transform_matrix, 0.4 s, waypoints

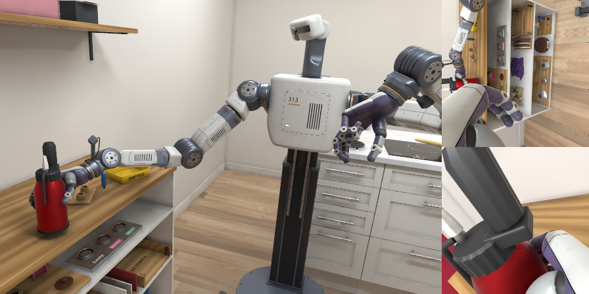R 719 -622 107, 87 31 -39, 34 -94 0, 70, tips 15 7 125, 20 91 126, 3 92 125, -13 93 121, -28 92 108. L 618 156 333, 58 -7 -81, 51 81 30, 46, tips 15 -17 124, 24 -77 125, 6 -78 125, -10 -40 66, -21 -39 59. Base. Camera 1361 81 546, -91 -29 -29, -32 94 6
right matrix: 0.367 0.341 0.866 0.719 0.132 -0.940 0.314 -0.622 0.921 -0.001 -0.390 0.107; gripper: 0.070; thumb: 0.015 0.007 0.125; index: 0.020 0.091 0.126; middle: 0.003 0.092 0.125; ring: -0.013 0.093 0.121; little: -0.028 0.092 0.108
left matrix: -0.639 0.505 0.580 0.618 0.581 0.811 -0.066 0.156 -0.504 0.295 -0.812 0.333; gripper: 0.046; thumb: 0.015 -0.017 0.124; index: 0.024 -0.077 0.125; middle: 0.006 -0.078 0.125; ring: -0.010 -0.040 0.066; little: -0.021 -0.039 0.059
base: 0.000 0.000 0.000

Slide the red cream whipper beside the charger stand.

right matrix: 0.366 0.339 0.867 0.718 0.134 -0.941 0.311 -0.622 0.921 0.002 -0.389 0.112; gripper: 0.056; thumb: 0.018 0.055 0.113; index: 0.020 0.073 0.127; middle: 0.004 0.076 0.123; ring: -0.013 0.082 0.121
left matrix: -0.620 0.527 0.582 0.617 0.606 0.792 -0.072 0.156 -0.499 0.308 -0.810 0.334; thumb: 0.015 -0.016 0.124
